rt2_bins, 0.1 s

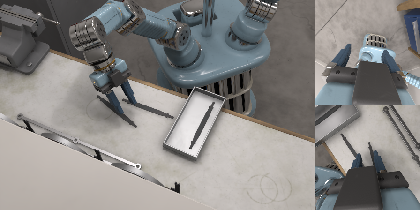R 484 -509 951, 48 17 -86, 35 -94 1, 36. L 425 202 960, 0 0 -100, 0 -100 0, 94. Camera 1062 -579 1818, -52 15 -84, 35 94 -5

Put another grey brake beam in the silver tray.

0 124 123 122 129 129 133 156 128 128 128 128 128 128 0
